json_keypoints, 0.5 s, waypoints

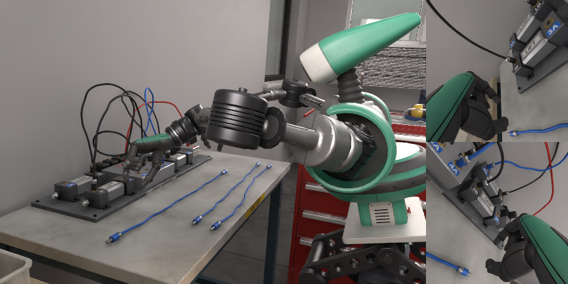R 552 -156 108, 1 -47 -88, 99 -14 8, 15, tips 15 26 124, 15 69 126, 6 43 74, -10 40 66, -21 39 59. L 569 300 108, 6 52 -85, -95 -24 -21, 16, tips 15 -26 124, 15 -68 125, 6 -44 75, -10 -40 66, -21 -39 59. Base. Camera 43 1060 413, 38 -90 -21, -92 -40 5
{"right": {"points": [551.4, -98.8, 213.8, 534.7, -153.2, 106.6, 569.5, -158.0, 109.5], "thumb": [14.8, 25.8, 124.3], "index": [15.1, 68.7, 125.9], "middle": [6.2, 43.4, 74.3], "ring": [-9.9, 40.0, 66.0], "little": [-21.3, 38.9, 59.5]}, "left": {"points": [562.1, 237.6, 209.9, 552.2, 295.8, 104.0, 585.9, 304.3, 111.5], "thumb": [15.0, -25.7, 124.1], "index": [15.0, -68.4, 125.3], "middle": [6.5, -43.9, 74.6], "ring": [-9.7, -40.1, 66.2], "little": [-21.2, -38.8, 59.4]}, "base": [0.0, 0.0, 0.000]}

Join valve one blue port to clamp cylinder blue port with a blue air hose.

{"right": {"points": [525.8, -72.9, 122.9, 505.1, -164.2, 45.8, 540.0, -165.3, 45.7], "thumb": [14.9, 25.4, 124.3], "index": [14.7, 68.5, 125.4], "middle": [6.2, 43.5, 74.5], "ring": [-9.9, 40.0, 65.9], "little": [-20.6, 39.0, 59.5]}, "left": {"points": [542.5, 293.5, 122.8, 527.7, 385.8, 45.5, 562.9, 385.0, 45.8], "thumb": [15.4, -25.5, 124.4], "index": [14.8, -68.2, 125.2], "middle": [6.4, -43.9, 74.0], "ring": [-9.7, -40.2, 66.3], "little": [-20.6, -38.7, 59.1]}, "base": [0.0, -0.1, 0.000]}
